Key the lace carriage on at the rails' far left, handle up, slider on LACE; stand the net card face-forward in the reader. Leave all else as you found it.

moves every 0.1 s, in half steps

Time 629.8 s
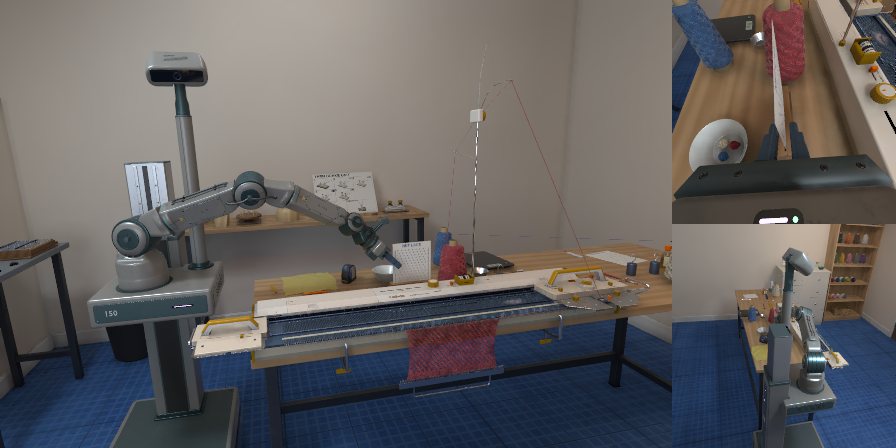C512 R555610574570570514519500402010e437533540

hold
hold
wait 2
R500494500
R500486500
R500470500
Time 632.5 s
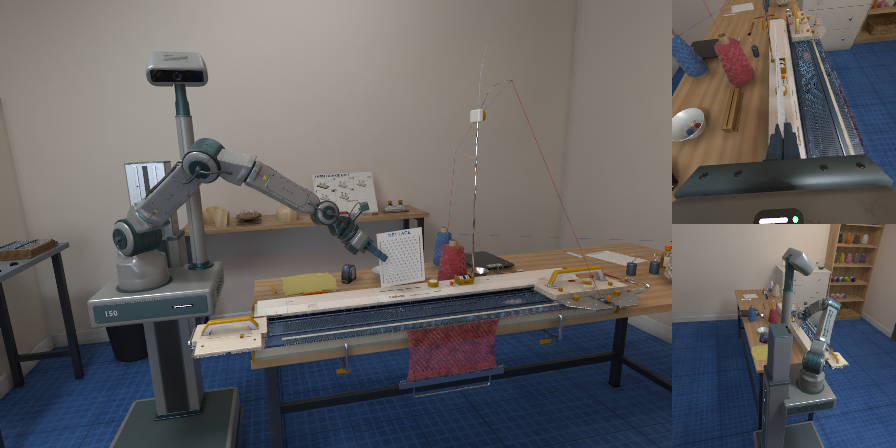C512 R538588526575565514519500402000e417509504

hold
hold
hold
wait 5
R501504503
R501508505501500498500
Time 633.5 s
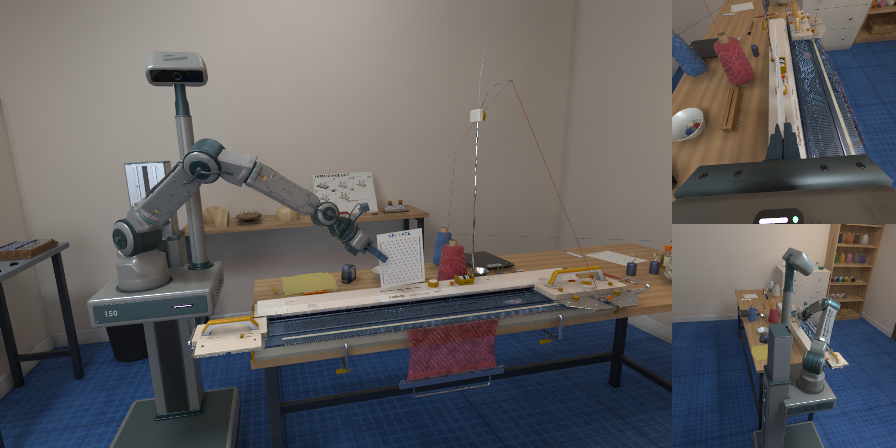C512 R538589526575565514519500402000e417509505

R502510508
R501508510
R502508508502500501500
R501508503
R500510500
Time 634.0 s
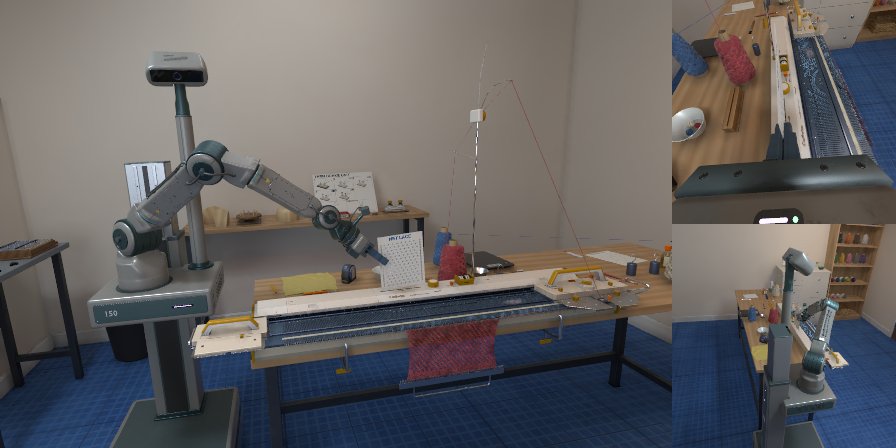C512 R538592528575565515519501402000e418510506

R498510499
R497510501
R494508499
R491506499
R489506498
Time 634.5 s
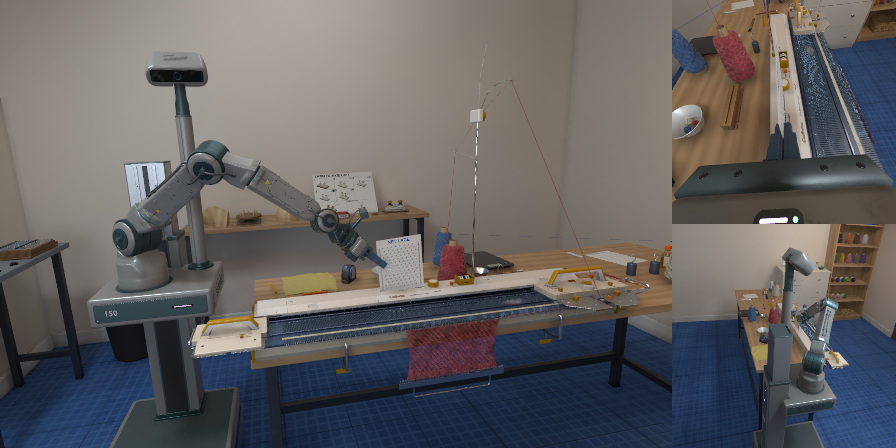C512 R537594528575565515519501402000e419510507

R494506499
R497508501499500502500
R500512500499500506500
R502512501
R503512499499500506500
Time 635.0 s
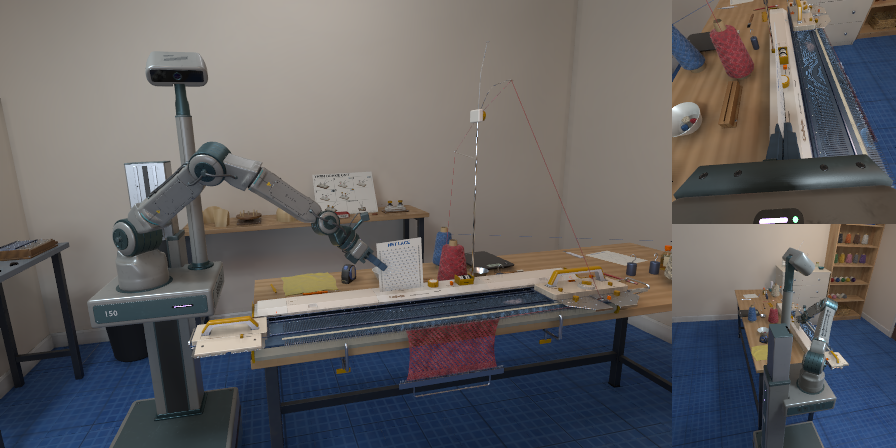C512 R537597528574566515519501402000e419511507

R504512500499500506500
R504512500499500506500
R504510500500500504500
R503506502500500504500
R502506501
